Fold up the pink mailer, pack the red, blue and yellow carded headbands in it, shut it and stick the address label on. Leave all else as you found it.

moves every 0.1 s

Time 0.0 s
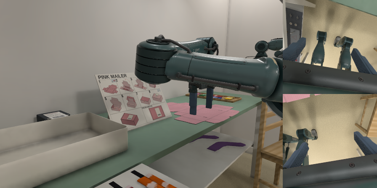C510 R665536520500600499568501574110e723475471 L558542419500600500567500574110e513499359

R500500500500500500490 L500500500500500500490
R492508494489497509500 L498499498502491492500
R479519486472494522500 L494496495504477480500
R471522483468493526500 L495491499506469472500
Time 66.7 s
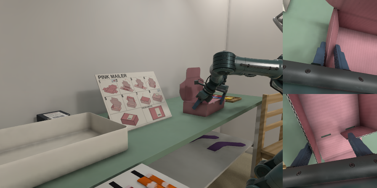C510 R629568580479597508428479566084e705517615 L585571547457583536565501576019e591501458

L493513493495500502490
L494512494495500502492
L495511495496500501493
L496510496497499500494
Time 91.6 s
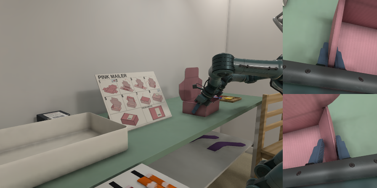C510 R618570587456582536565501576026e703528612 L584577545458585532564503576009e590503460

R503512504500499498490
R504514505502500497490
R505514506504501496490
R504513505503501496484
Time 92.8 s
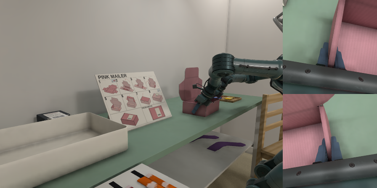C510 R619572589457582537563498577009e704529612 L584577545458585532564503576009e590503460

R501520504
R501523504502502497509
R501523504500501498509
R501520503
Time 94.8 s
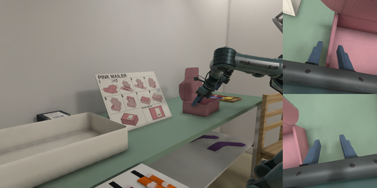C510 R640552609464586536565496576050e727517623 L584564544455585529564508576036e591496458

R529502544496501496500 L495474494501507500500
R525501546496502496500 L494475493501514499500
R523500547496502497500 L492476491502521498500
R522501548496502497500 L489478491502525498500
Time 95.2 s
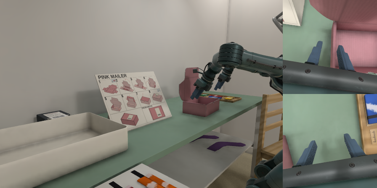C510 R651552629469590531567497575066e742517624 L582553541463585538578505563036e593493446

R521500548496501497500 L486479491503527498500
R521500548497501497500e513493500 L485481490503528498500
R521500549497502497500 L483482489503528499500e506506478
R522500549497502497500 L482482490503528499500
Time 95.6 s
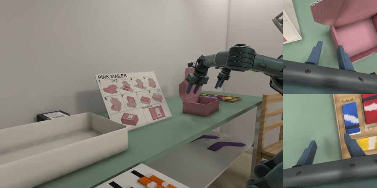C510 R660552650474593526568499573066e748515624 L576544536484583553596501527036e596496433

R522501549496501497500 L482482492503528499500
R522503548496501497500 L481484493502527498500
R522506547497502497500 L479484497502528498500
R523511546497502497500 L479485503503528498500
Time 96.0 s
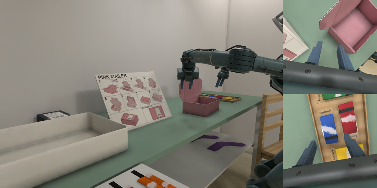C510 R669553671478595521569500572066e747514624 L567536533509581558599498487036e595498435

R524517544497501497500 L479487509503528499500
R523520539 L479489512503527499500
R514514523500500499500 L482492513503524499500e494498551
R505506508 L485493512502520499500e498497552
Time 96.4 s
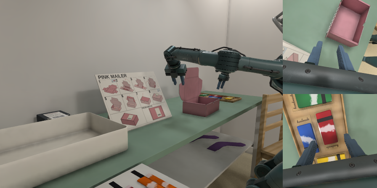C510 R678560686481597517570501572066e742516624 L559531538533578553586497450036e591498454

L486494510502517499500e502499554
R500500500 L491497506501510499500
L497500503500503500500
L499500499500500501500
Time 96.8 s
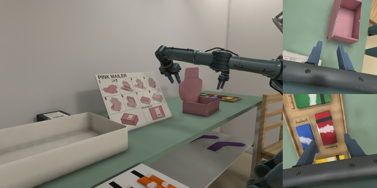C510 R678561687481597518570500572066e742516624 L556530541543576548577497436036e592498470

L499500499
hold
hold
R490511506500500500497
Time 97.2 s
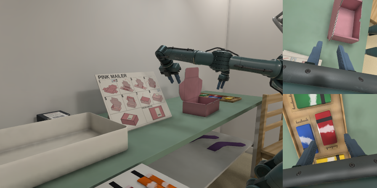C510 R677561687481597518570500572066e742516624 L556529541542577549577498436036e592498469

R482522510500499500500
R482531509500498500500
R489532506500498500500
R495526503
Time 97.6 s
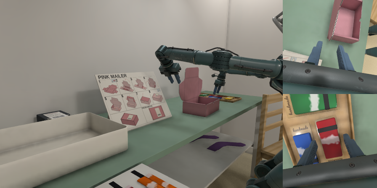C510 R671573690481597517568501573063e731519623 L555529541542577549577498436036e592498469

R499519501
R500512501
R500507500
hold
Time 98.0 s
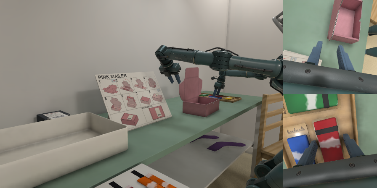C510 R671578690481597517568501573063e730522623 L555529541542577549577498436036e592498469

hold
hold
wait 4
R501499499500500500495
hold
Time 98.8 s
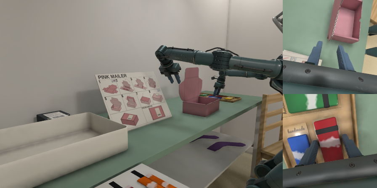C510 R671578690481597517568500573058e730522623 L555530541542577549577498436036e592498469

R500500500500500500495
hold
R500500500500500500495
R500500500
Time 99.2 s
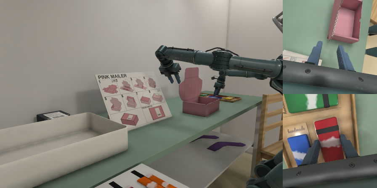C510 R671578690481597517568500573050e730522623 L555529541542577549577498436036e592498469

R500500500500500500495
hold
R500500500500500500495
R500500500500500500504
R500495500
R500484500
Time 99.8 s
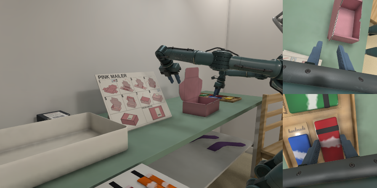C510 R671576690481597517568500573049e730522623 L555530541542577549577498436036e592498469

R500482500
R501490500
hold
hold
hold
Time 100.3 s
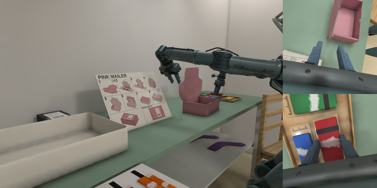C510 R671572690481597517568500573049e731520623 L555530541542577549577498436036e592498469

R499481500
R499463499
R497455493e505480502
R494461485500499500500e510482502
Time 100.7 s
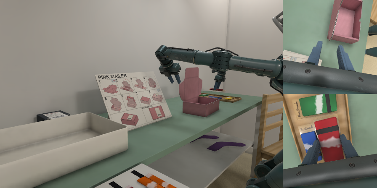C510 R670560689481597518568500573049e732515624 L555530540542577549577498436036e592498469

R490474474500493500500
R486487463499487500500
R484496458499483499500
R484499458500481500500
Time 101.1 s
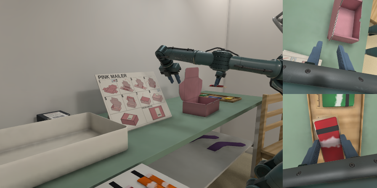C510 R665552675479597515555500583049e738513624 L555529541542577549577498436036e592498469

R484501457500481500500
R484501458499481500500
R483501458499480500500
R483501457499480500500e500500500
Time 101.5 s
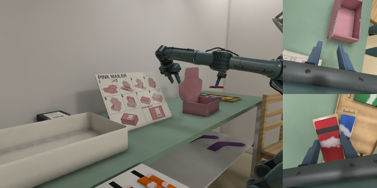C510 R659552656475597508529500596049e741515624 L555530541542577549577498436036e592498469

R484500458500481500500
R483499457500481500500
R483500457499481500500
R483501457499481500500
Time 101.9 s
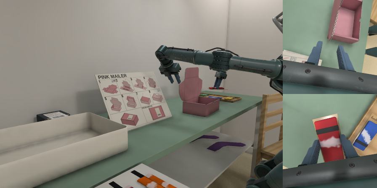C510 R652552638474597501501500600049e739515624 L555529541542577549577498436036e592498469

R484500458500481500500
R484500458500481500500
R483500459499481500500
R481500459499481500500e479500497
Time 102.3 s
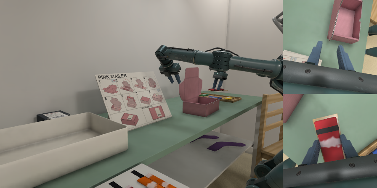C510 R645552620475597493473500596049e733517624 L555529541542577549577498436036e592498469

R479500460500481500500e474499496
R476500461500481500500e472497495
R473500464500481500500e466500492
R470498466500481500500e463500489
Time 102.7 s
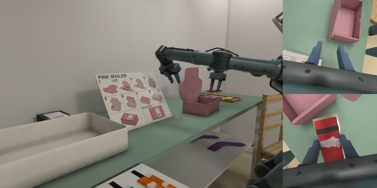C510 R635552603478597486447500585049e720516621 L555530541542577548577498436036e592498469

R470499466500481500500e463498487
R470499466500482501500
R470499466500485501500
R470499466500489501500
